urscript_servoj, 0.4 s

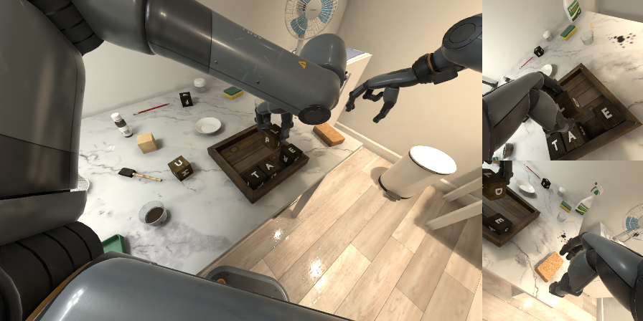R joints 89 81 -75 92 118 -61 -21, 635 -260 159, -1 0 -100, 65 76 -1, 64, tips 17 7 124, 27 87 125, 6 87 125, -13 40 67. L joints 122 45 -97 115 99 -90 138, 499 4 135, -7 -9 -99, -64 -76 11, 47, tips 17 -13 124, 26 -77 125, 6 -77 125, -14 -43 57. Torso joints 440. Base. Head 13 50. Camera 126 16 441, 63 14 -76, 22 -98 0
servoj([1.5549, 1.4065, -1.3163, 1.6130, 2.0531, -1.0602, -0.3593]) # right
rq_move(85) # right
set_thumb([0.017, 0.007, 0.124]) # right
set_index([0.027, 0.087, 0.125]) # right
set_middle([0.006, 0.087, 0.125]) # right
set_ring([-0.013, 0.040, 0.067]) # right
servoj([2.1339, 0.7814, -1.6971, 2.0128, 1.7334, -1.5774, 2.4117]) # left
rq_move(130) # left
set_thumb([0.017, -0.013, 0.124]) # left
set_index([0.026, -0.077, 0.125]) # left
set_middle([0.006, -0.077, 0.125]) # left
set_ring([-0.014, -0.043, 0.057]) # left
set_torso([0.440])
set_base([0.000, 0.000, 0.0000])
set_head([0.2193, 0.8664])

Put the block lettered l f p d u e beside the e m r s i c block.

servoj([1.5542, 1.4073, -1.3161, 1.6137, 2.0540, -1.0594, -0.3599]) # right
rq_move(86) # right
set_index([0.027, 0.086, 0.125]) # right
servoj([2.1131, 0.6838, -1.6955, 1.9695, 1.7295, -1.5628, 2.4830]) # left
rq_move(170) # left
set_thumb([0.018, -0.024, 0.123]) # left
set_index([0.026, -0.071, 0.124]) # left
set_middle([0.006, -0.073, 0.124]) # left
set_ring([-0.013, -0.042, 0.057]) # left
set_base([0.000, 0.000, 0.0004])
